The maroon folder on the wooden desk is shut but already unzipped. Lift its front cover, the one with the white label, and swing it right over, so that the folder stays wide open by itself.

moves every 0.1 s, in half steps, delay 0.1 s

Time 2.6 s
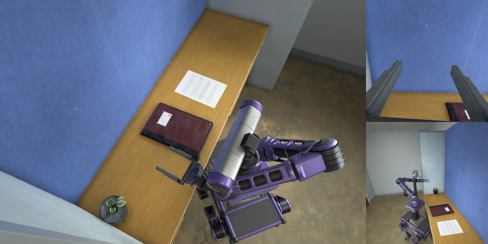C561 R475720334414507551551497586080e611691323

hold
R504488485503502502500
R511466466509504504500
R520450443515506506500
R528442426517508508500
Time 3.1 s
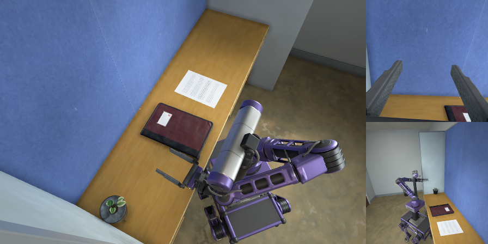C561 R477715329415503553553494585080e612691322

R536444415518508506500
R544450411518508503496
R549456412514508501500
R551460411513506500496
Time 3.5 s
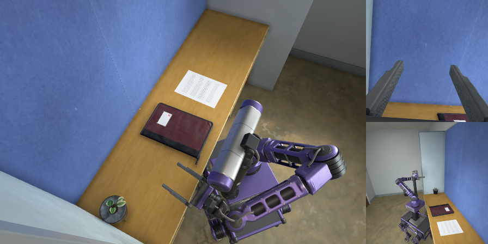C561 R485703310419493558558486580076e612694318

R556462415508504499500
R558460416507502498496
R557452420505498496500
R554440428502492497495
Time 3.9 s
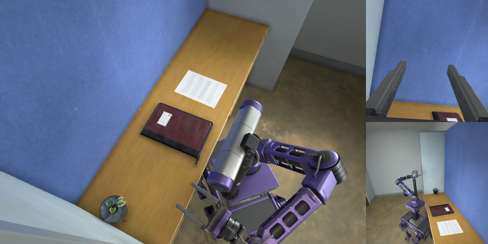C561 R498694292420490559560479578068e613697314

R549426442497488500500
R544412455493486502496
R536400472494484505500
R528394486491484508497
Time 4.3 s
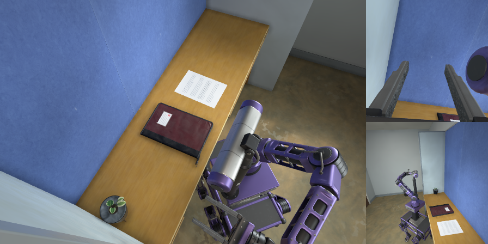C561 R508677280415492552552482583059e613695317

R523392500490484510500
R518392509492484511497
R517392520490484513500
R514394528490486513500
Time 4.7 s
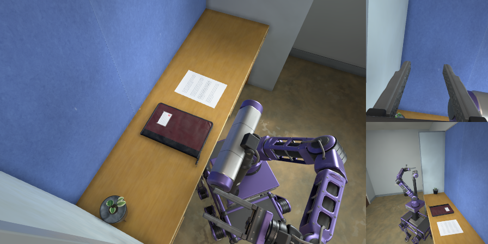C561 R513654280410489541542491590053e612690325

R511396538490488513500
R509400544490490513497e489478544
R508404553492490514500
R507408560492490514500
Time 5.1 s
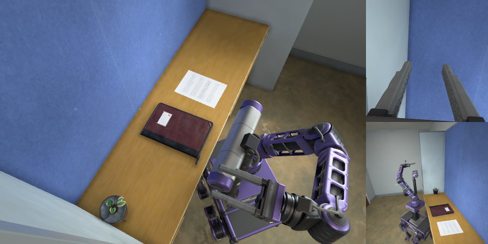C561 R516632289407484534534502594050e610686334

R510414567492492511500
R512420574493494510500
R515432584492494507500
R517442590492494507500
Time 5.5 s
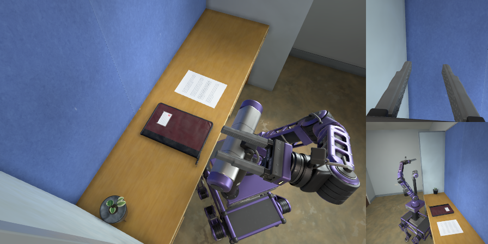C561 R518613304407479529528510596050e609682344

R517456598492494504500
R519470602492496501500
R518484606492496501500
R514496608490498500500e528516563
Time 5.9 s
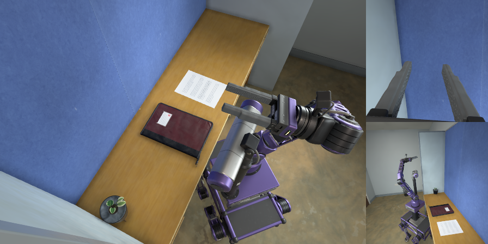C561 R521605326406479526523516596050e613683356

R509504612490500500500
R503512610490500500500
R503520610489502502500
R499526609490504503500
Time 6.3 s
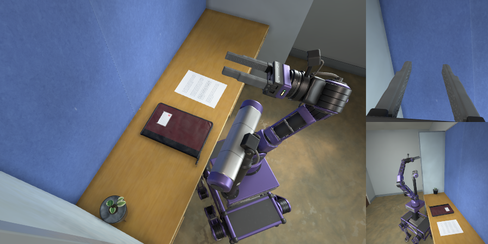C561 R523606350406480527522524595050e620687369

R497530608492506504500
R497534605492508507500e534534531
R498540603491510508500e535538526
R497548600493510510500
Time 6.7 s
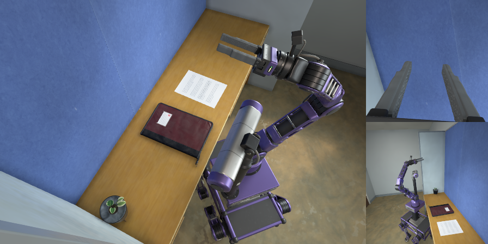C561 R522613373408478532525531592050e628695377

R501556596494508508500
R503564590496508509500
R503574582497506508500
R503582572497504508500e544554501
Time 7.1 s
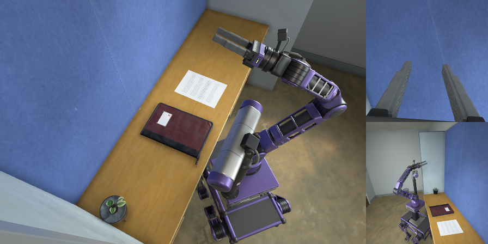C561 R522626394412473539528536589050e637705380

R504582561496502505500e540552497
R503578542498498503500e535548494
R501554526498498503500e522532494
R500524510e508512499
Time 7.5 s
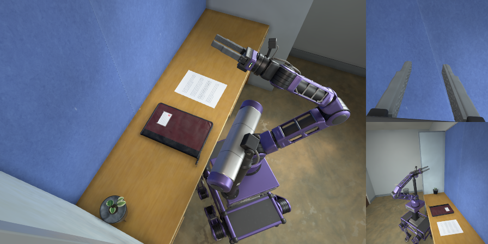C561 R522643405413470539526539588050e646716379

Re502502501
hold
hold
R499500502
R497502508
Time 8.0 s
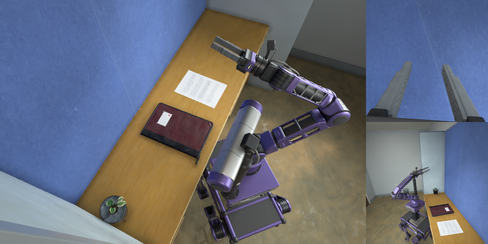C561 R522645406413470539526540588050e647718379

R494504518e500496490
R491508528e500492480
R490514540499502502500e499490474
R490520553e498488469
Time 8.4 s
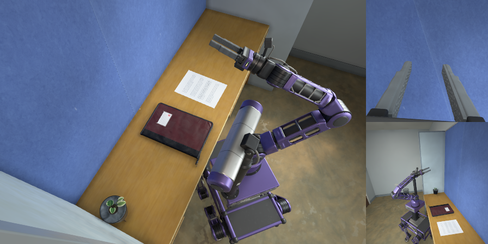C561 R521646410413470539526540588050e647717377

R493528562499502502500e498486463
R499534572498502503500
R509542579496502505500
R519550584496504505500
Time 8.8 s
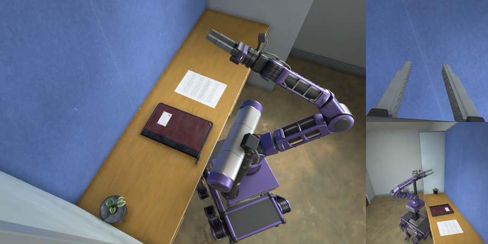C561 R520652425414469541527542587050e646714370

R534560585496504505500e485474434
R548568583496502505500e487482450
R565576584494502505500e483478450
R573586569495502504500e474472445
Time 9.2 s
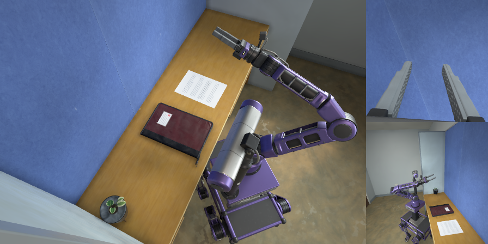C561 R528666443416467544526545585050e644709358

R580596563497502500500e466468452
R582606551499502494500e460462463
R576616535500500487500e454454475
R569624522500498480500e448450489
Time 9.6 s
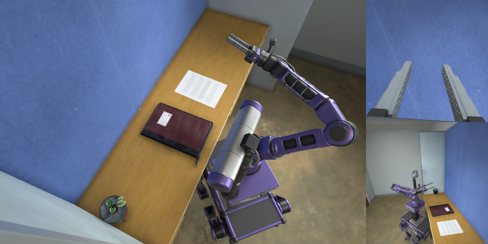C561 R546687456417469545528546584050e637702348

R560628507499496474500e443448502
R556626492499494472500e439448512
R554620475497492470500e436450515
R553610462497490470500e437454518
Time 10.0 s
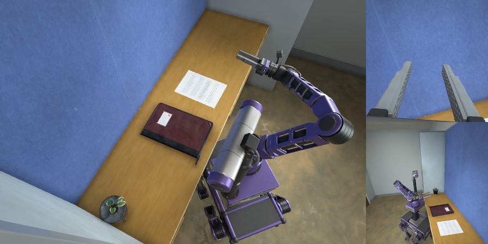C561 R559715456411485543534541585050e626692347

R553594452495490474500e441460518
R552576447492490477500e444466518
R548560443492490481500e448470516
R541548446492490484500e455476516
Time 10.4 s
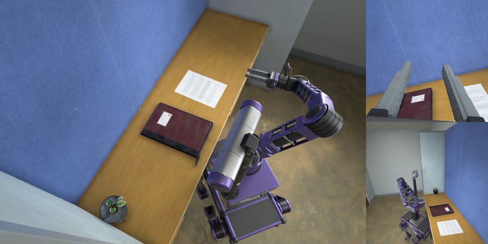C561 R571734445407502537535539585050e613683351

R533536450492492487500e461482516
R525526456493494490500e467484510
R519516464493494492500e476490509
R514510475e485494506
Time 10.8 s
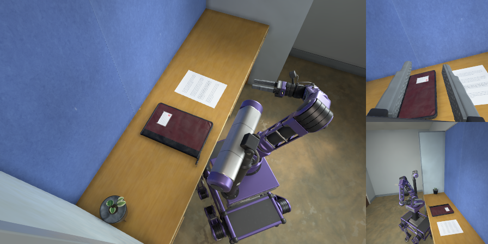C561 R578741434406512533535541584050e604679354

R507504488497498498500
hold
hold
hold
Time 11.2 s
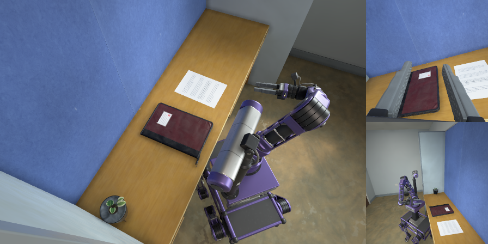C561 R580742432406514532535542584050e601678354

hold
R497500500501500498500
R494500501500500493500
R489502504498500486500e462486507
R484504508496500482500e448484513
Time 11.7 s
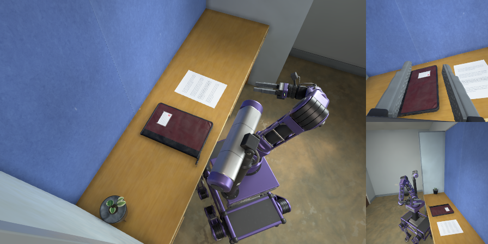C561 R579742432406516531535541584050e599677355

R482510511494502478500e431482526
R478522516490502477500e418484539
R477536518485500476500e420490553
R478546519482500477500e425496564
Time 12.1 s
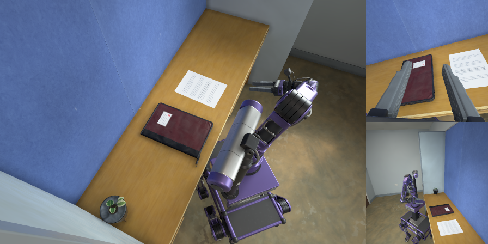C561 R576744435411532531543539582050e585674360

R484554518480500480500e432502571
R489560514479500484500e447510575
R493558512478500489500e460514570
R496550509482502491500e471514558
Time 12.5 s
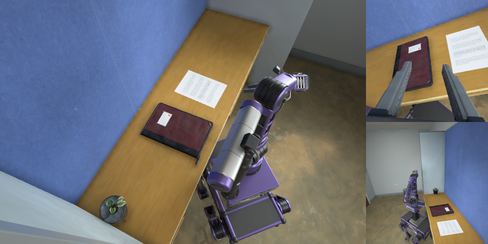C561 R572756438417549525548544576050e570674375

R499538504486502495500e484512541
R500522500
R500508500
hold
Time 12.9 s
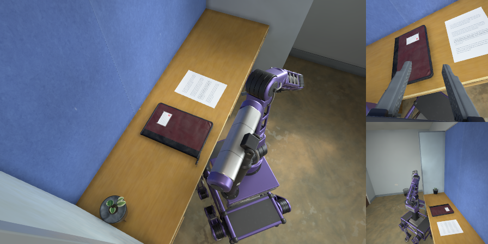C561 R571764439419555520551549571050e566677385

hold
R497500500
R481506506497498500500
R460514510496496499500
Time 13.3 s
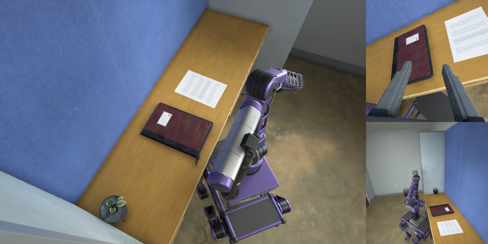C561 R571764439419555520551549571050e566676385

R438524516494496501500
R423528520494496501500
R410536523492494501500e459512522
R405540524492492501500e449518534
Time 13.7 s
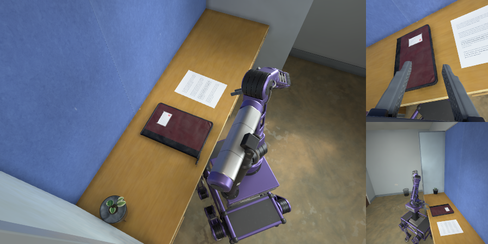C561 R556770443418556514548553570050e562677386

R404542525490492500500e448522536
R406542522490492500500e445526536
R406546522490492503500e443532540
R407550521490492503500e443538542
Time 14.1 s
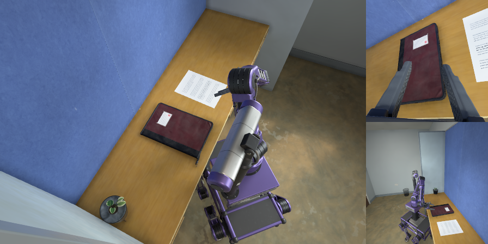C561 R535779448417556504543558569050e550682394

R410552520489492502500e443542542
R411556519487492500500e442548544
R415562517486490502500e445556546
R418566513486488502500e448562549
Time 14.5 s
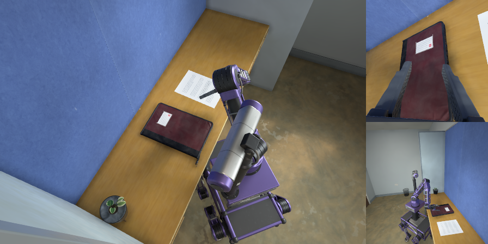C561 R515791452417555493538565566050e538691403

R426574512485488504500e453568550
R434578508485488504500e458576553
R449582502483488502500e464578551
R462580497486490502500e474572545
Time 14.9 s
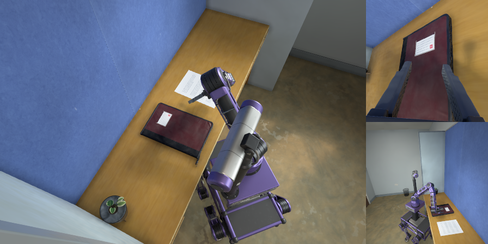C561 R500807454417552478530574561050e527707415

R478566496e483556532
R490548497497498500500
R496526499
hold
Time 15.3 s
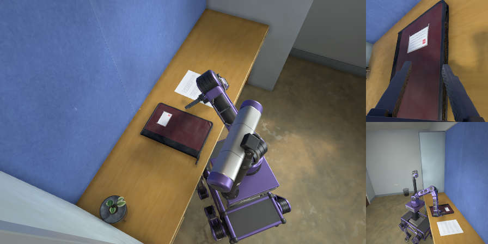C561 R495820453418550472527577558050e523719422

hold
hold
R501500498
R502504497
R501508496
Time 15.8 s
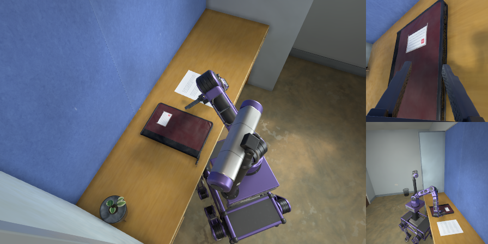C561 R495821453418550472527577558050e523720423

R499510494500502500500
R500510493
R502510494
R501510496
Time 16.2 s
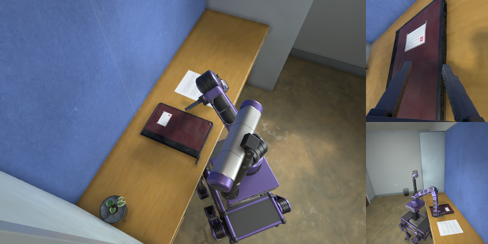C561 R496823452418550473528577557050e522721423

R501510496
R501510496
R500510497
R498510499
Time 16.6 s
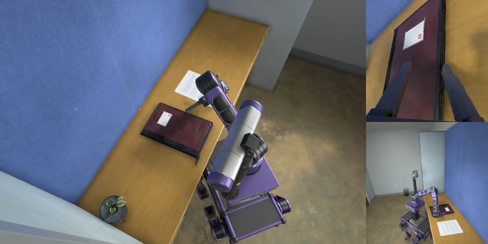C561 R496825451418550473528577557050e522722423

R500508500
R500506500
R500504500
R500506500
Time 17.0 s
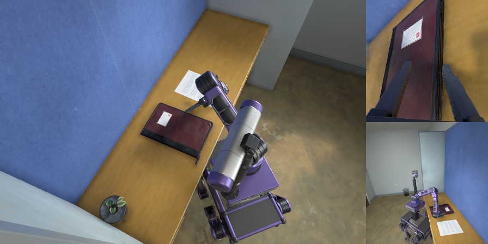C561 R496826450418550473528577557050e522723424

R500506500
R500506500
R500506500
R500506500
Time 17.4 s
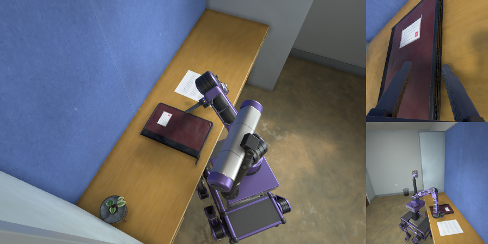C561 R496828450418550473528577557050e522724425

R500506500
R500500500
hold
hold
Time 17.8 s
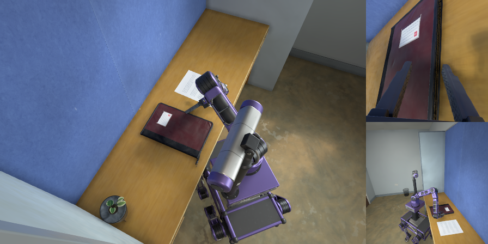C561 R496828451417550473527577557050e522725425

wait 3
R498502496
R496502492
R496502489
R494502488500500500500
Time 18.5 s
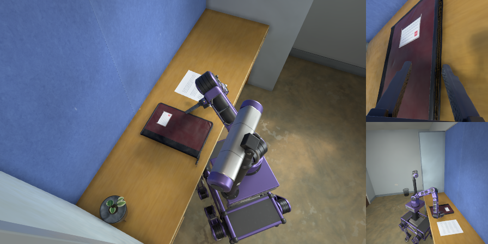C561 R495828450418550473528577558050e522724425

R493502490
R493502490
R494500491
R498500493
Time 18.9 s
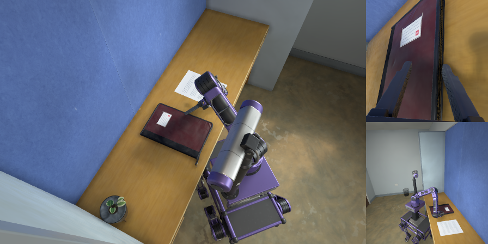C561 R494828448418550474528577558050e521723424

R496498495
R496498495
R496498492
R496498492
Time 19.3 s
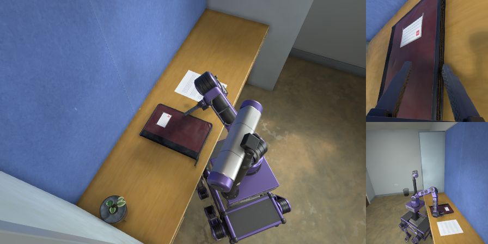C561 R494828447418550473528577558050e521723423

R496496495
R498494496
R498490493
R496488492
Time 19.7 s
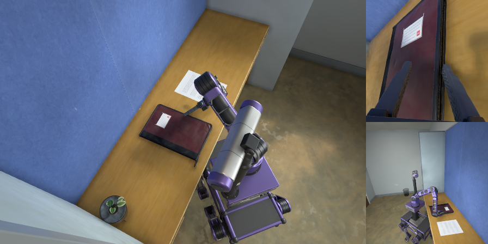C561 R493827445418550473528577558050e521722422

R495486494
R498484493
R498484493
R496482492
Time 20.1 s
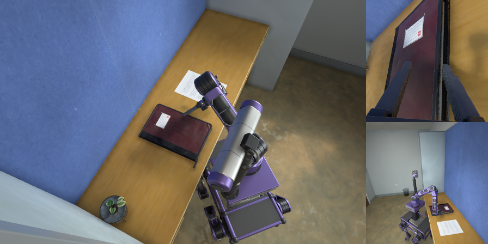C561 R493824444418550473528577558050e521719420

R496482492
R498482493
hold
hold
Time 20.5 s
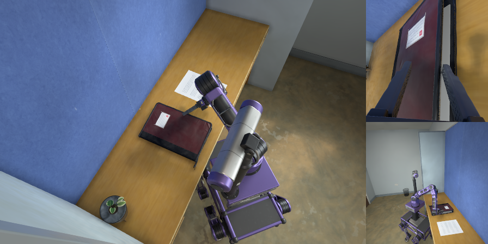C561 R492820442418550473528577558050e521715417

R500500500
hold
R498496499
R497480498
R498460493503502500495e502466471
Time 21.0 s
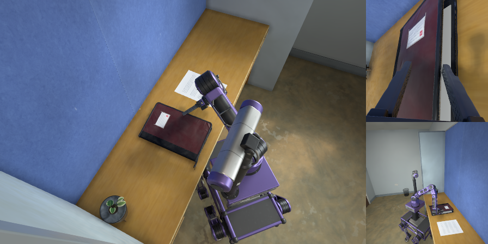C561 R492819442418550473528577558050e521714417

R494442485504502498500
R488432479507502498491
R482422471508502496500
R474416461512502494490
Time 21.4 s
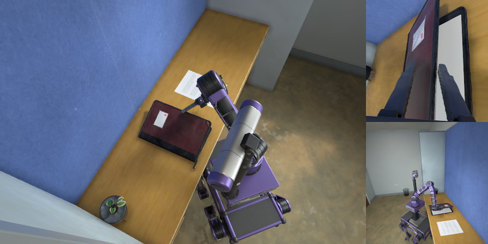C561 R490806439418552477530574560037e523704408

R463416452516502495500
R458424453518502496500
R472454471512502497500e553452440
Re543478490
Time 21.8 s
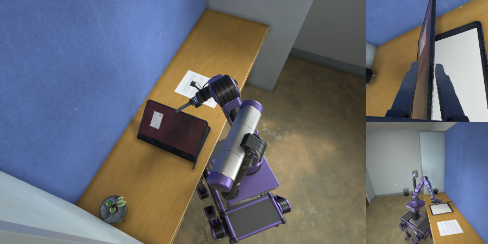C561 R482789429420558485534565568027e533685386

R499500502e536490515
Re534492518
Re534494515
Re532496514
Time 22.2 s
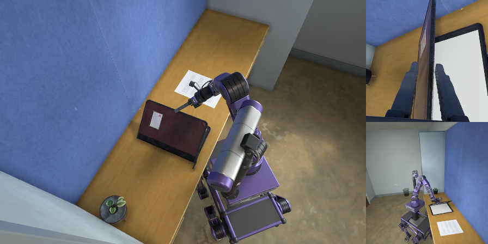C561 R482789429420558485534565568027e542682386

Re529496514
Re529496514
Re528498513
R498498496500500500494e527496508
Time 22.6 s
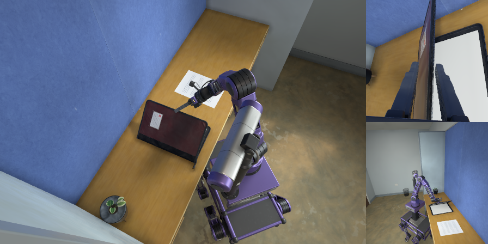C561 R482789429420558485534564568027e549681389

R475476476511504498500e530480463
R454454455525506496500e539468422
R463464460521504496500e536476439
Re523492482
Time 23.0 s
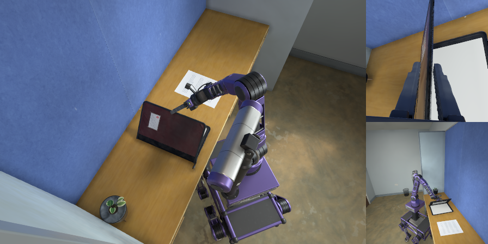C561 R476783423421560494537556574021e556677382

R499498502e515500506
Re514500511
Re516500512
hold
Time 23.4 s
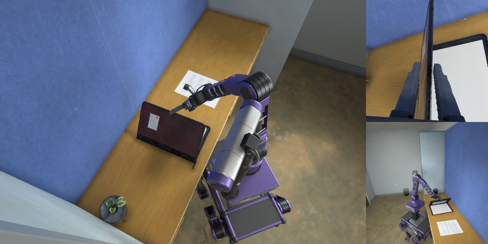C561 R475782422421561495538555575021e560676381

Re516502512
Re521502516
Re521502516
Re518504513
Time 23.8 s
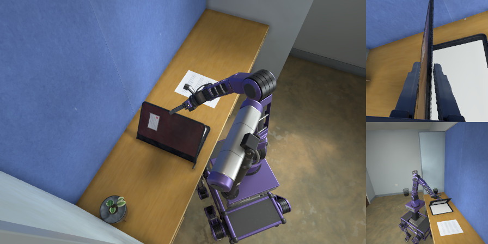C561 R475782422421561495538555575021e563676384

Re519504514
Re522504517
Re526506519
Re527506520
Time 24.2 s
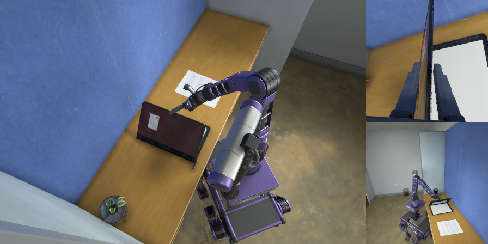C561 R475782422421561495538555575021e568677387

Re530508523
Re534510528
Re539514532
Re542518534
